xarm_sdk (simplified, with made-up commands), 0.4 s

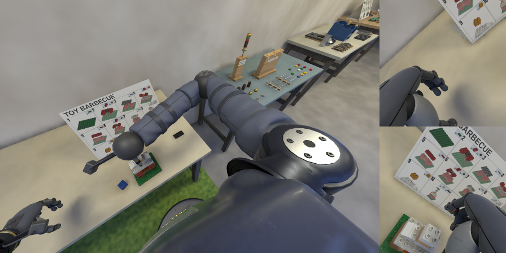R 430 6 177, -1 1 -100, 100 2 -1, 70, tips 15 -12 123, 15 104 124, 6 44 74, -10 41 66, -21 39 60. L 399 320 122, 0 0 -100, -100 6 0, 50, tips 15 -14 124, 24 -79 125, 6 -79 125, -10 -41 66, -21 -39 59. Base. Head -37 53. Camera 110 -44 662, 48 -36 -80, -60 -80 0
right.set_servo_cartesian([429.8, 5.8, 177.4, -179.6, -0.3, 91.1])
right.set_gripper_position(624)
right.move_thumb(14.6, -11.7, 122.8)
right.move_index(15.4, 103.8, 124.4)
right.move_middle(6.0, 43.8, 74.0)
right.move_ring(-9.9, 40.5, 65.6)
right.move_little(-21.5, 38.7, 59.5)
left.set_servo_cartesian([399.2, 320.0, 121.9, -180.0, 0.1, -93.2])
left.set_gripper_position(438)
left.move_thumb(15.0, -14.5, 124.2)
left.move_index(24.3, -78.9, 125.3)
left.move_middle(5.9, -79.0, 125.4)
left.move_ring(-9.9, -40.8, 65.7)
left.move_little(-21.1, -38.9, 59.3)
base.move(0.0, 0.0, 0.0)
head.move(-36.7, 53.0)

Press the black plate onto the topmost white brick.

right.set_servo_cartesian([434.1, -12.1, 180.3, -179.6, -0.3, 91.1])
right.set_gripper_position(485)
right.move_thumb(15.6, 3.3, 123.8)
right.move_index(15.4, 92.8, 125.4)
right.move_middle(5.8, 43.2, 74.7)
right.move_ring(-9.9, 40.6, 65.2)
right.move_little(-21.1, 38.8, 59.3)
left.set_servo_cartesian([399.4, 319.9, 122.0, -180.0, 0.1, -93.2])
left.set_gripper_position(441)
left.move_thumb(15.1, -14.6, 124.2)
left.move_ring(-10.0, -40.7, 65.2)
left.move_little(-20.8, -38.9, 59.4)
base.move(-0.2, 0.0, 0.0)
head.move(-36.5, 53.0)
